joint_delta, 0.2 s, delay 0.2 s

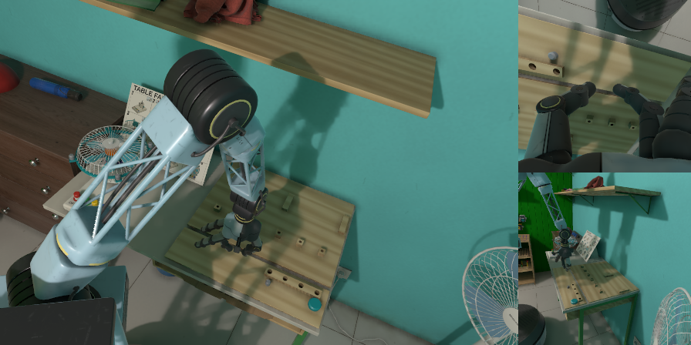R joints 71 35 14 126 -20 21 -110, 320 -436 116, 1 2 -100, 37 93 2, 29, tips 0 -28 175, 30 124 157, 0 25 178, -30 125 157. Torso joints 568. Camera -314 -244 1151, 67 -22 -71, -18 -97 14

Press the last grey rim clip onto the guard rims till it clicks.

R568549479438504506485499t500500500i500500500m500500500r500500500
